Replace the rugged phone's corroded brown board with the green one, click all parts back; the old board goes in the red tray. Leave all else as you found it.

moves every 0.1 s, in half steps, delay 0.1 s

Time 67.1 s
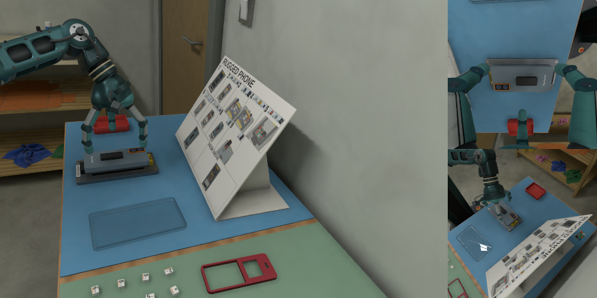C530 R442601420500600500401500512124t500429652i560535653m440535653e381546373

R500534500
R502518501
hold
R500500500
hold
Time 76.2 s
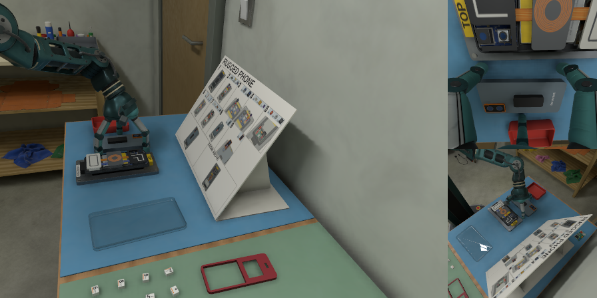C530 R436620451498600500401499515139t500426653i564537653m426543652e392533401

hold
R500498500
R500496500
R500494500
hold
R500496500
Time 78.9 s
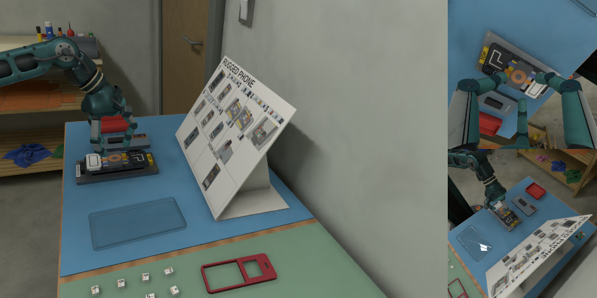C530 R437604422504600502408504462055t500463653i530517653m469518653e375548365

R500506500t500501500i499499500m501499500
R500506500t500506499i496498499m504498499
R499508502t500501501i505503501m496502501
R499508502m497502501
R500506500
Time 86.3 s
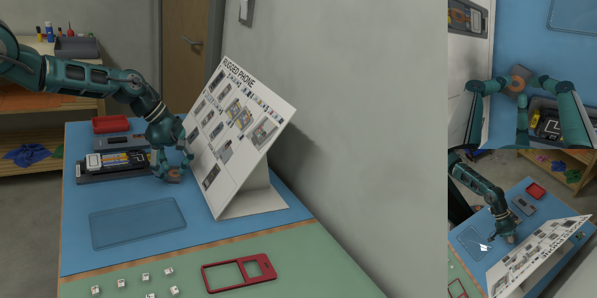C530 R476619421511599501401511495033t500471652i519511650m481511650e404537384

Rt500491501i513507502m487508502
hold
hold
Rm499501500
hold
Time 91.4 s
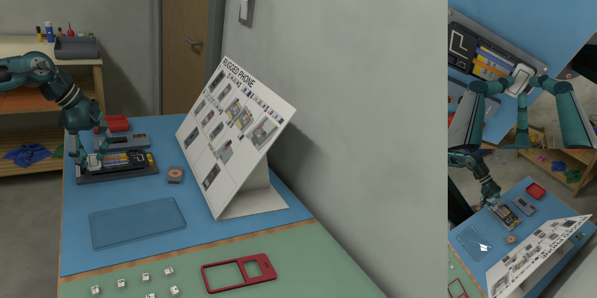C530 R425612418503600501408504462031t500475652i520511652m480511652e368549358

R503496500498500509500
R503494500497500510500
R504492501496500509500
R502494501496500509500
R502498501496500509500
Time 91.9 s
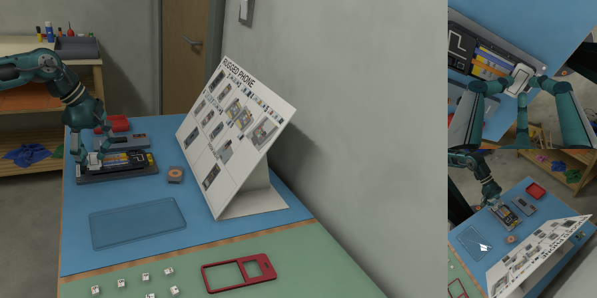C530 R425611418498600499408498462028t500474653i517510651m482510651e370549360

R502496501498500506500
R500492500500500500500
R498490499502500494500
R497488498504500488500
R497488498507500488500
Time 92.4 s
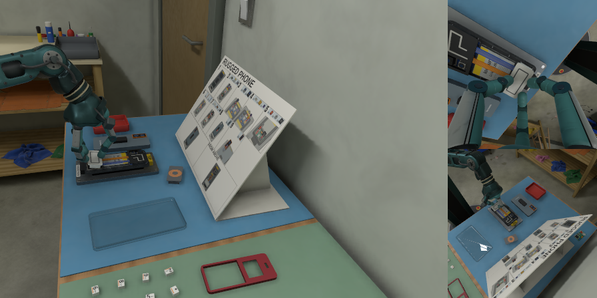C530 R425610419496600498408495462026t500473653i516509650m484509650e371549361

hold
hold
hold
R511494489498502499500t500516494m510494495
R522490474500504497500t500515494i491495495m508495496
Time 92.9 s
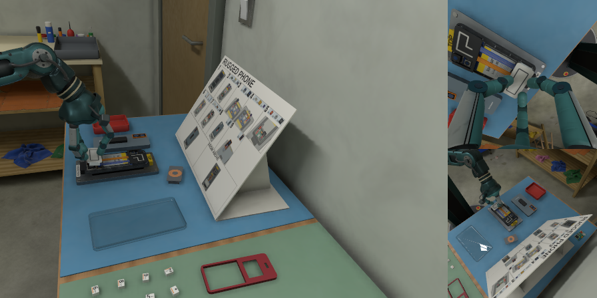C530 R425608418501600501408501462026t500473653i516509650m484509650e369549358

R538490454502508494500t500514495i492495496m507496497
R549496439502512491500t500513496i493496497
R554512433500516490500m506497498
R551528436500516490500t500512496i494497498m505497498
R543540447502514491500
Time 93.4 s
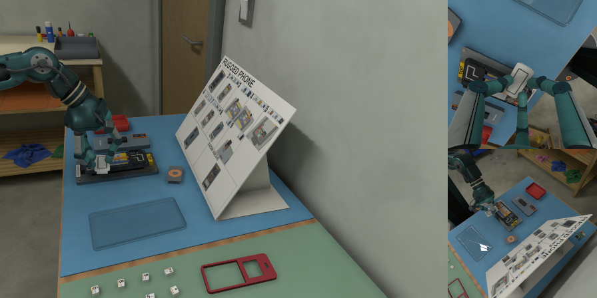C530 R436608405507600502405507471026t500473653i516509650m484509650e366549356

R534544458500510493500
R521540473499508494500
R512532484i495497497
R505522494500502497500m504498498
R502514497
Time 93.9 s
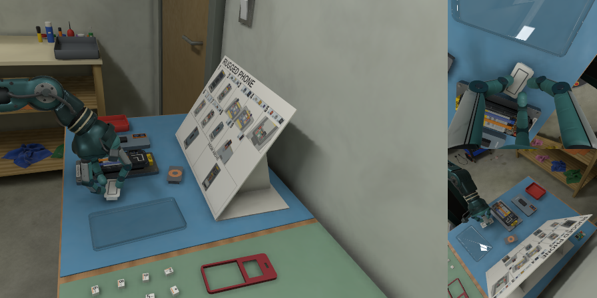C530 R443617397511599501403511478026t500473653i516509651m484509650e366549356

R500506500
R500502500
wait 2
Rt500510496i497498498m502499499
Rt500502498i504502501m496503501
Rt500494499i512507502m488507502
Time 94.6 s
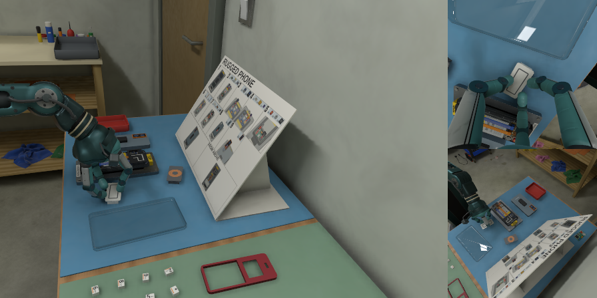C530 R443619397512599501403512478026t500473653i516509650m484509650e366549356

Rt500491499i514508502m485508502
Rt500490500i513508502m487507502
Rt500495500i507504501m493504501
Rt500499500m498501500
hold
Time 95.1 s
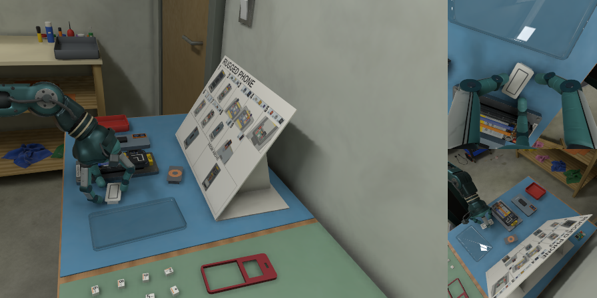C530 R443619397512599501403512478055t500464652i531518653m470518652e366549356

hold
R500498500
R500496500
R500496500
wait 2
R500492500t500502500i497498499m502499500
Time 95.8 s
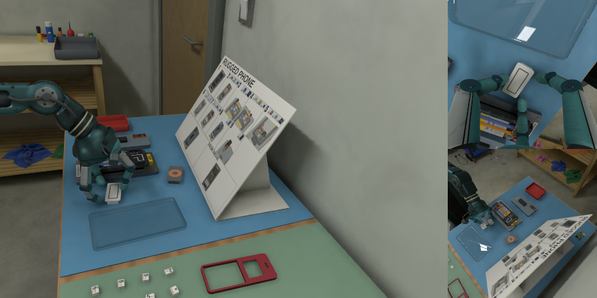C530 R443619397512599501403512478055t500464652i531518653m470518652e366549356

R500482503t500505500i495497499m504498500
R505468514500506503500
R511458531501514506500t500502500m502499500
R521456554501522508500t500505498i493496498m506496498
R528462569500528510500t500501500i499500500m501500500
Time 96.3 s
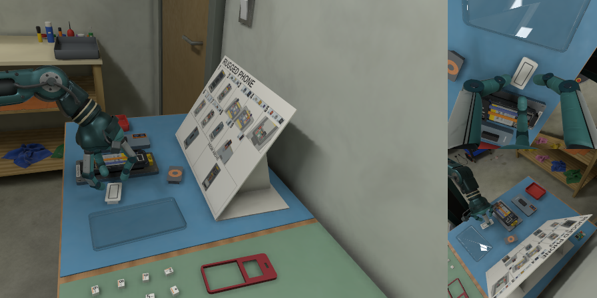C530 R445611402509600501401509486044t500469652i525515652m474515652e371549359

R532476580500530510500t500504499i496498499m505497499
R532490583500528510500t500499501i503502501m498501501
R528500575501524508500t500499501m498501501
R523504563501520508500
R516506545501512506500
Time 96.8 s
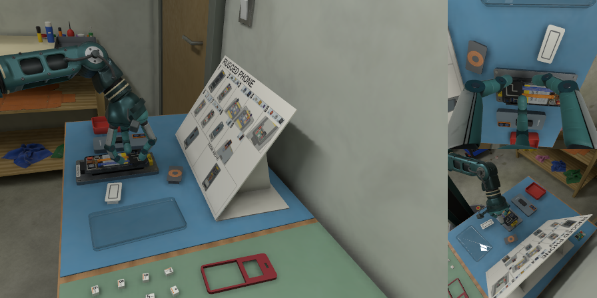C530 R452608422501600500400501510043t500470652i526515652m474515652e387545377

R513504533500508503500
R505502516
hold
hold
hold
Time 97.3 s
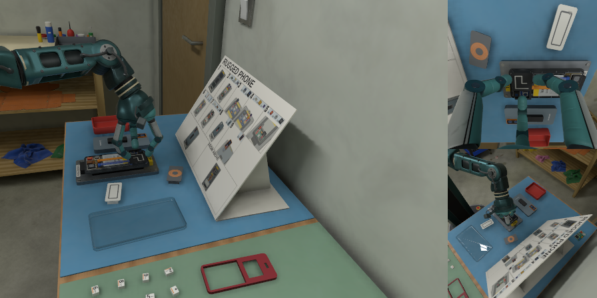C530 R454609426500600500401500513044t500470653i526515652m474515652e391542381

R501510498
R501520498
R501522498
R500516500
hold
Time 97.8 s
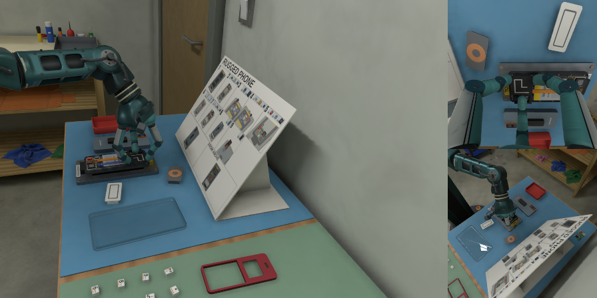C530 R454612426500600500401500513044t500470653i526515652m474515652e391542381

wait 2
Rt500503500i499499501m502499501
Rt500509500i494496501m506496501
Rt500506500i495497500m504498500
Rt500508498i491495497m509495497
Rt500513494i484491492m517490492
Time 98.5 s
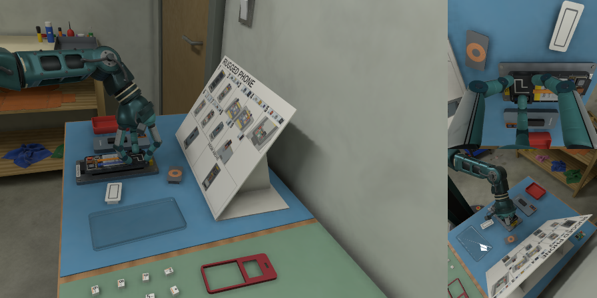C530 R454612426500600501401500513038t500474653i524514653m476514653e391542381

Rt500517492i479488489m522488489
hold
Rt500517493
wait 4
R500502500
R500500500
R500498500
R498496499t500515494i482489491m519489491
R498494499t500512495i485491493m516491493
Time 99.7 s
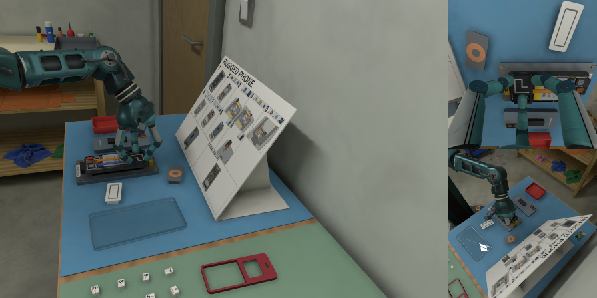C530 R454612426500600500401500513037t500475653i524514653m476514653e391542381

R498490499t500513495i484491493m517490493
R498488499t500515494i482490491m519489491
R498488499t500513495i484491493m517490493
R500490500t500512495i485491493m516491493
R502490501
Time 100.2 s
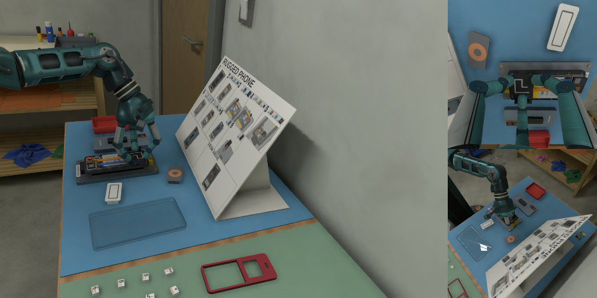C530 R454609426500600500401500513037t500475653i524514653m476514653e391542381

R502488501
R500486500
R498488499
hold
hold
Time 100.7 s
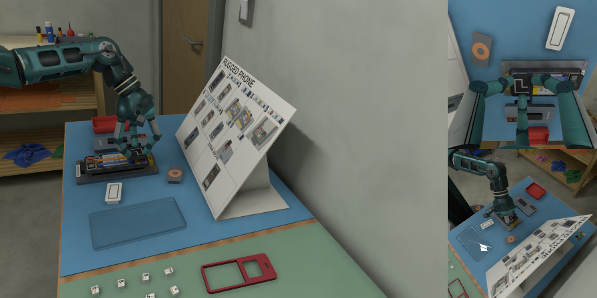C530 R454607426500600500401500513037t500475653i524514653m476514653e391543381

hold
R508496483t500511496i486492494m515492494
R512490464t500510496i487493494m513492494
R518492441t500509497i489493495m512493495
R522500426t500508497i489494496m511494495
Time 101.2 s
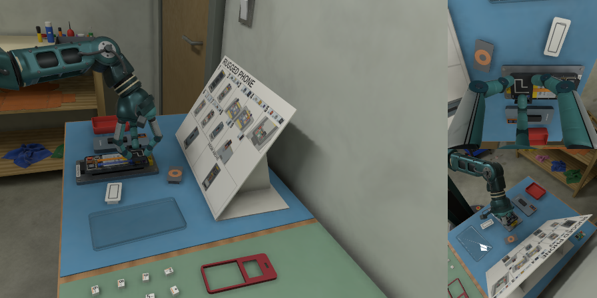C530 R456606420500600500401500513037t500475653i524514653m476514653e390544377

R525516418502498501500i490494496m510494496
R523530424
R520540437t500507497i491495496
R515542451m509495496
R510538467
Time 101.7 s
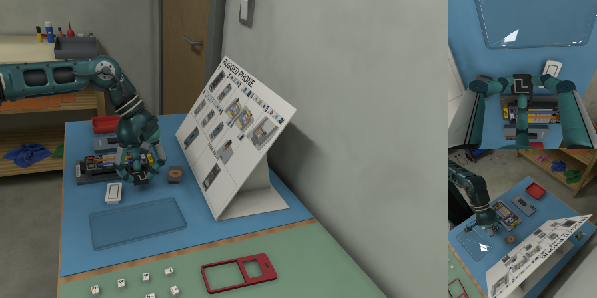C530 R461612403499600501401499512037t500474653i524514653m476514653e388546370

R505530481t500507498
R502522491
R501514498
hold
hold
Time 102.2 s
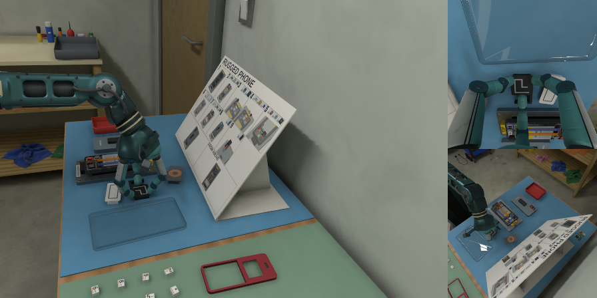C530 R462618399499600501401499512037t500474653i524514653m476514653e389546369

Ri492495497
hold
Rt500506498
Rt500503499i495497498m505497498
Rt500496499i502501499m498501499
Rt500491500i506504500m494504500
Rt500490500i507504500m493504500
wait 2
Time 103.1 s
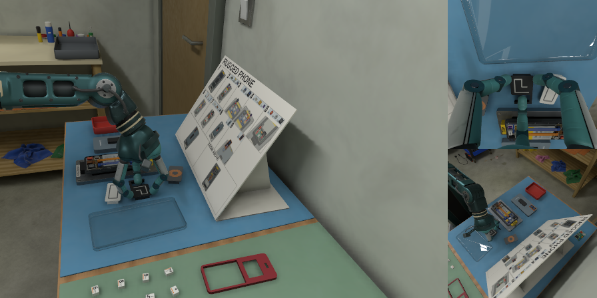C530 R462618399499600501401499512048t500467653i528516653m472516653e389546369

hold
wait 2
R500496500t500506500i495497500m506497500
R499490502t500512500i490494500m511494500
R491480508501492498500t500512500i489494500m511493500
R482470517501484498500t500513500i489494500m512493500
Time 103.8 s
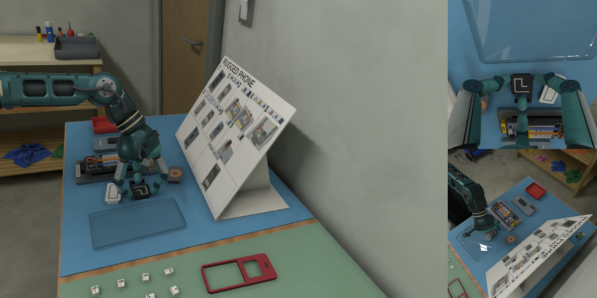C530 R462617399499600501401499512045t500469653i527516653m473515653e389546369

R471468528500476497500t500509500i492495500
R466468537501470496500t500504498i494497497m506497497
R461474541501468496500t500502499i498499499m503498499
R463480542501468496500i499499500
R461488541499468494500t500504500i496498499m504497499
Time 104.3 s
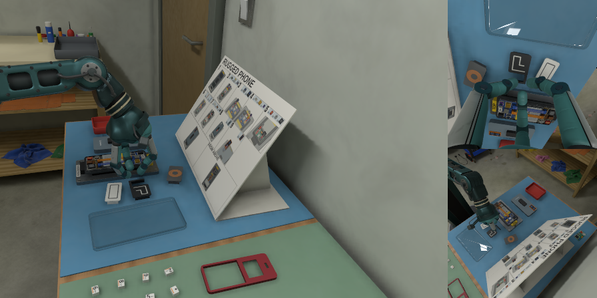C530 R454609408503600502401503488018t500482651i515509651m486508652e381547367

R460494542501470496500t500507498i491495496m509495496
R460502542501472496500t500502501i498499501m501499501
R464504540502476497500t500499500i499500500m501500500
R471506531501482498500t500498502i503502503m496502503
R480504523500490500500
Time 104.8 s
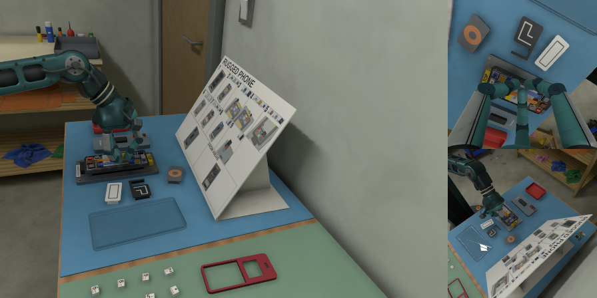C530 R444609418506600503407507464010t500485652i511507651m490506651e376548365

R489504511500496500500m498501501
hold
hold
hold
R500510500
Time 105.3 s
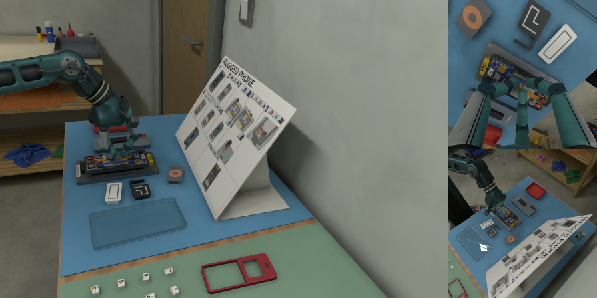C530 R442609421506600503408507462013t500485653i513507653m488507652e376548365

R500522500
R500522503
R502516501
hold
Ri499499499
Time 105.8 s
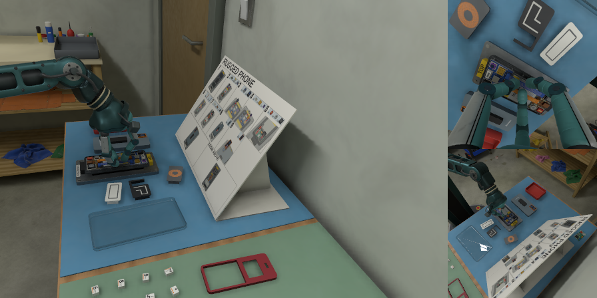C530 R443613421507600503408507462012t500486652i513508653m488507652e376548366

Rm499501501
hold
R498506499i498499499m498501501
Rt500502500i499499499m501500501
Rt500505500i499500500m503498501
hold
Rt500505500m504498501
Rt500505499m504498500
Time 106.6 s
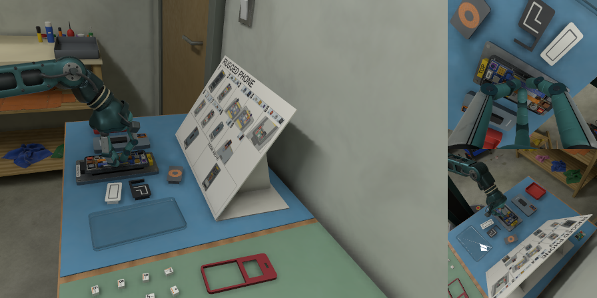C530 R443612421507600504408508462008t500489653i514508653m491505652e376548366

R497508498t500506499m504498500
Rt500502499i496497498m503498498
Rt500504497i491495495m507496495
Rt500505496i489494494m508495494
Rm508495495
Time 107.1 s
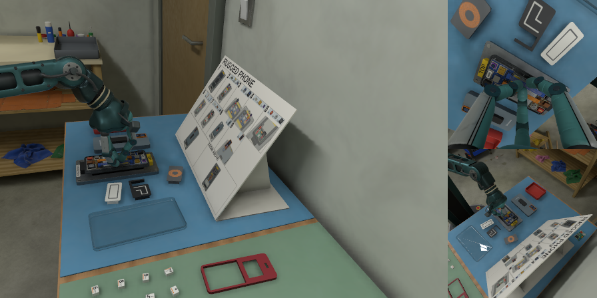C530 R443612421507600504408508462005t500492652i514508653m493504652e376548366

Ri490494495
hold
hold
hold
hold
R500500500500500500500
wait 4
R500498500t500502499i492495496m507496497
R500496500t500501500i494497497m504498498
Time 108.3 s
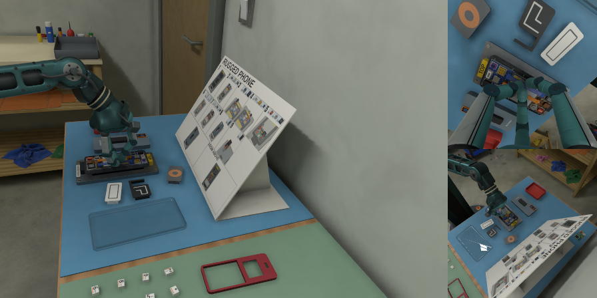C530 R443613421507600503408508462004t500494651i514508653m492504652e376548366

R500494500t500500499
R500492503t500502499i493496497m505497497
R499492502t500505498i492496496m508495496
R500492500
R500494500t500505498
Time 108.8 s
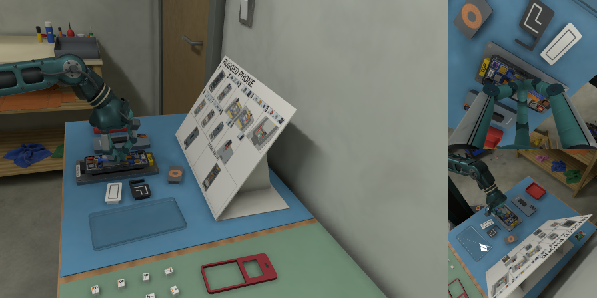C530 R443611421507600504408508461000t500493652i508505650m494504652e376548366

R501494498
R500492500t500505497
R500490500t500503501i499500502m503498500
R500488500t500502501m502499500
R500488500
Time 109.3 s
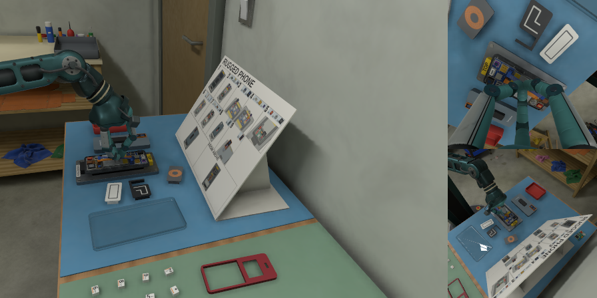C530 R443609421507600503408508461000t500493653i509505652m493504653e376548366

R500486500i496498500
R500484500t500503498i498499499
R500488500t500505497i495497497m506496496
hold
R500500500
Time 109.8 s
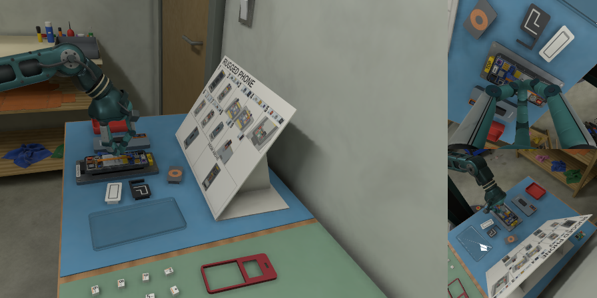C530 R443606421507600503408508462000t500493653i508504653m493504653e376548365

hold
hold
R513500483501506498500
R531502463501512496500
R545508444500522493500
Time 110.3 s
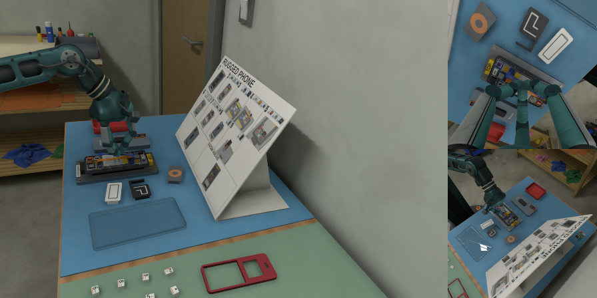C530 R444606419508600504407508464000t500493653i508504652m493504653e376548365

R553512435499530492500m505497497
R552514432500536490500
R551512433501538488500t500504498
R549512436501538488500
R549512439499538489500
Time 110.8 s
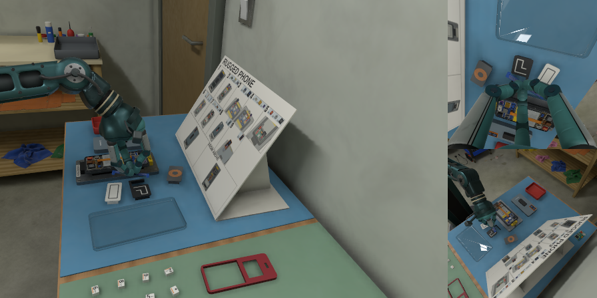C530 R459609401517599501402517495000t500493653i507504652m493504653e377548363

R549512439499538489500
R550512438499536489500m505497497
R553514435500536490500
R551514436500534490500
R541520450500526490500
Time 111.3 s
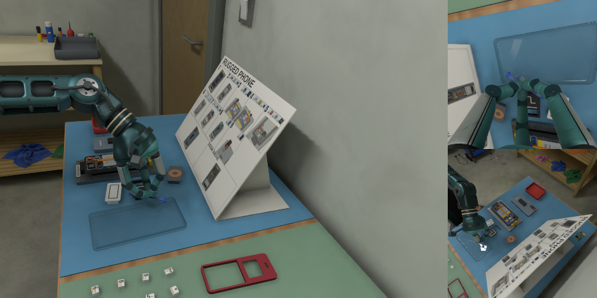C530 R472612385525597494407525526000t500493653i507504652m493504653e383547365

R527524465499518492500t500503497m504497497
R513522483498510496500
R504516495t500503498
R500512500
R497510500500500500500
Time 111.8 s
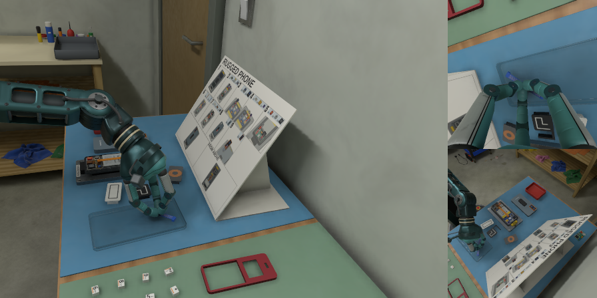C530 R476617380527596491410529534000t500492652i507504652m493504652e387546366

R500504500
hold
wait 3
Rt500502498i497498498m503498498
Rt500497499i501500499m498501499
Rt500491500i505503500m493504500
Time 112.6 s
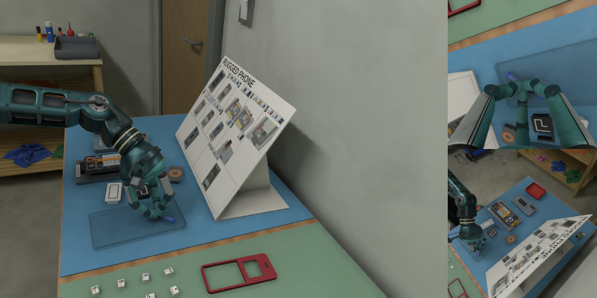C530 R476618380527596491410529534000t500492652i507504652m493504652e387546366

Rt500490500i506504500m491505500
Rm493504501
Rt500497501i503502501
hold
Rt500501500m501500500
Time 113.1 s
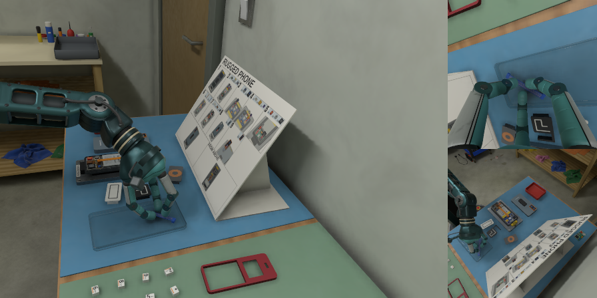C530 R476618380527596491410529534017t500483652i514508653m485509653e387546366

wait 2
R500494500i498499499m501499499
R499486502t500504498i494496497m506497497
R490478513500494503500t500499500i499499499m501500499
R478476529499486504500t500502499i496498498m504498498
R462478549500478507500t500504498i495497497m506497497
